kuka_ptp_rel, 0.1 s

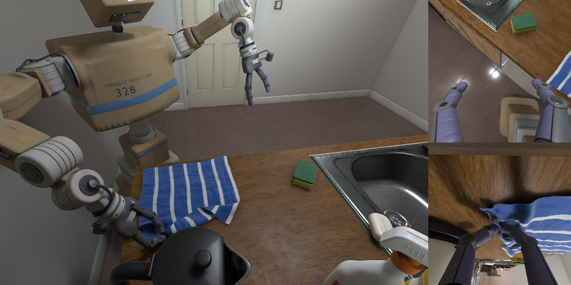R joints 101 40 -110 72 -46 19 -11, 569 -268 17, 34 41 -85, -78 62 -1, 0, tips 0 -7 147, 0 7 147. L joints 131 35 -104 102 -84 9 -108, 478 276 187, 42 5 -91, 10 -99 0, 119, tips 0 68 146, 0 -68 147. Torso joints 467. Camera 850 -376 540, -53 57 -63, 73 69 1

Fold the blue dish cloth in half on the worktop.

R: PTP_REL {A1 0.65, A2 0.14, A3 0.17, A4 0.39, A5 -0.61, A6 0.10, A7 0.23}
L: PTP_REL {A1 0.01, A2 0.02, A3 0.01, A4 0.05, A5 -0.01, A6 0.00, A7 0.03}
L: GRIP(118.2)
